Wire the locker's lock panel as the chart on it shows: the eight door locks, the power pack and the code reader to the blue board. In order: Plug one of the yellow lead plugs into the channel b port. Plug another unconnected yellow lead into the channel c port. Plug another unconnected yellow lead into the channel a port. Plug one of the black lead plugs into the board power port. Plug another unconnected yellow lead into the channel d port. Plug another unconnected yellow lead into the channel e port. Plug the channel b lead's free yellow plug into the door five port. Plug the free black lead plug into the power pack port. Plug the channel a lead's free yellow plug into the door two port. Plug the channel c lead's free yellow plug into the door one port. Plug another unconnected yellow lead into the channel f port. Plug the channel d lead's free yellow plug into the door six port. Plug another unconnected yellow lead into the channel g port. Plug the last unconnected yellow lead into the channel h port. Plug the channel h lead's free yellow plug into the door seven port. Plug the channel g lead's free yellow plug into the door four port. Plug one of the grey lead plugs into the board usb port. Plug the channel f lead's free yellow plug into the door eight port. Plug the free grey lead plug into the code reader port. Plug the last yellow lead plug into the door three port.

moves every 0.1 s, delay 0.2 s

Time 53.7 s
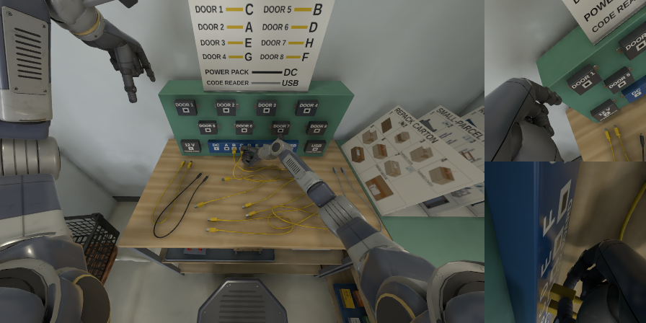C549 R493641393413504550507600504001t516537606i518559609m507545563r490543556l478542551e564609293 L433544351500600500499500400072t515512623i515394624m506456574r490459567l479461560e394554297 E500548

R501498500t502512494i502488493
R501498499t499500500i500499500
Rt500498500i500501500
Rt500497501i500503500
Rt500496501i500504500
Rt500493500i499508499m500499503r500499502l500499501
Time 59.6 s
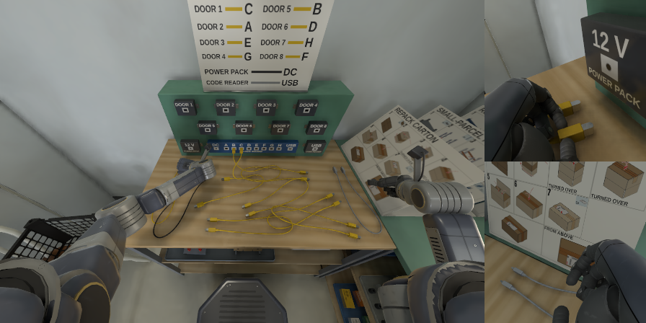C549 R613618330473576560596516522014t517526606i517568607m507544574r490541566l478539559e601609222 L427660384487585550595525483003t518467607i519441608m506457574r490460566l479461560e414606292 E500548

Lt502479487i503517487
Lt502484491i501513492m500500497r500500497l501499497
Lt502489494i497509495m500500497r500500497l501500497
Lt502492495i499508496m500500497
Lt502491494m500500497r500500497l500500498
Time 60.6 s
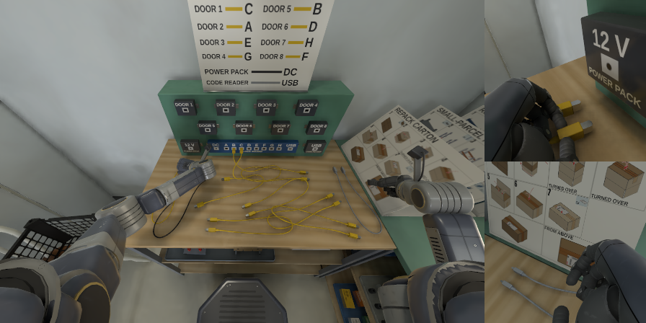C549 R613618330473576560596516522014t517526606i517568607m507544574r490541566l478539559e601609222 L427661384487585550595525483002t518466606i518442607m506456565r490460558l479460553e414606292 E500548

L501484499500500498500i501507497m500499498r500499499l500499499e494493502
L504480499499500494500
L509478498498498488500
L515480496497497481500t501490495i502510496r499499499
L521484496497497475500
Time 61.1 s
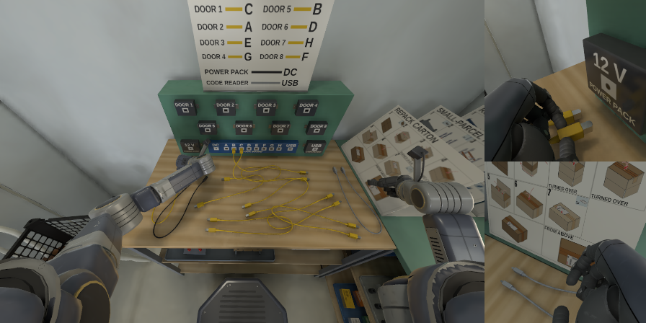C549 R613618330473576560596516522014t517526606i517568607m507544574r490541566l478539559e601609222 L430652383495587549598515484002t518466606i518442607m506455563r490458557l478459551e411604293 E500548

L525489496496497470500t501489494r499499499e498501497
L528491495495496467500e499503497
L529492494495496467500t502487493i502511494e501506495
L529493494496496467500t502488493e502509493
L529493495496496466500t502487493e503510492
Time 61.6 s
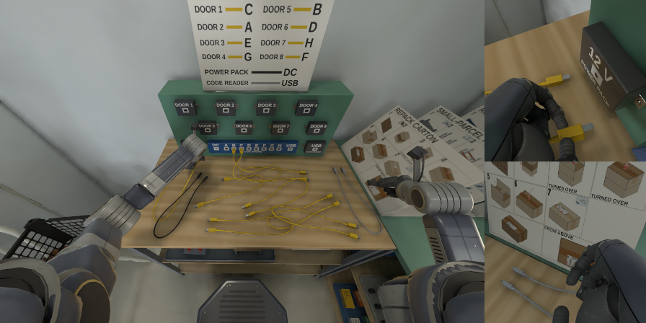C549 R613618330473576560596516522014t517526606i517568607m507544574r490541566l478539559e601609222 L448646381545579543588453493002t518466606i521443608m506455563r489457556l478459551e411606290 E500548

L529494494495496466500t502485491i499513492r500499500e505512492
L529494494495496466500t502483490i499515491e507513491
L530495494496496466500t503481488i500517489e509515489
L530495494496497467500t504479487i502519488e511515489
L529497496496497469500t505478485i504520486e512513491
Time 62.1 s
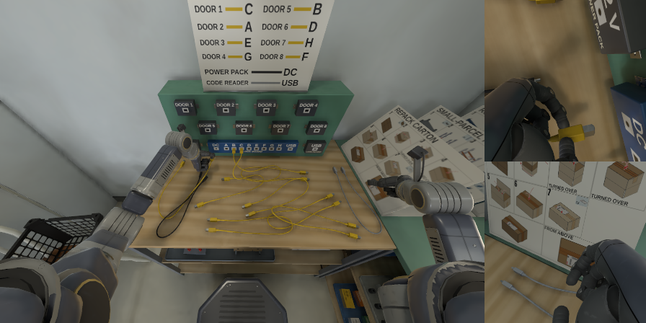C549 R613618330473576560596516522014t517526606i517568607m507544574r490541566l478539559e601609222 L464641378579545543548412504002t517466606i519442608m506455563r490457556l478459551e414613285 E500548

L526499500496497472500t503477486i504521485
L519502503497497479500t503477485i505522485
L513503506498498486500t503479486i505520486
L507504507499499492500t503481488i504519488
L502503507t502485491i503515491m500499499r500499499l500499499
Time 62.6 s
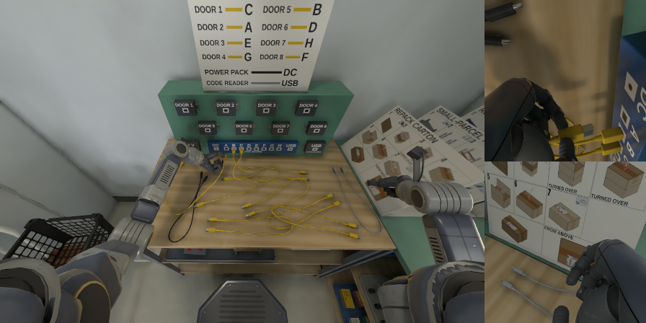C549 R613618330473576560596516522014t517526606i517568607m507544574r490541566l478539559e601609222 L477640379589509545504401512002t517466607i518443609m506455563r490457556l478459551e420617282 E500548

Lt502488494i502512494
L499500500i502512493r500500499
hold
hold
hold
hold
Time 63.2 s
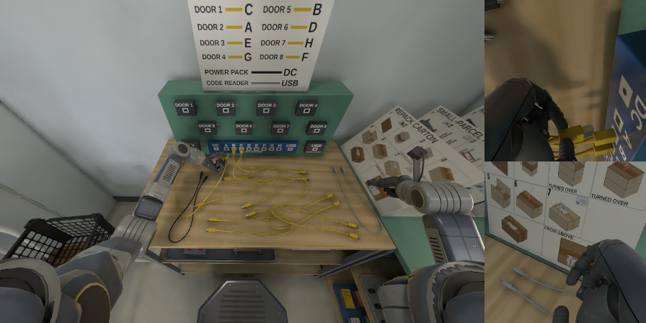C549 R613618330473576560596516522014t517526606i517568607m507544574r490541566l478539559e601609222 L478641382589507546501401512002t516466607i518443609m506454562r490457555l478458550e421617284 E500548

hold
hold
hold
hold
hold
hold
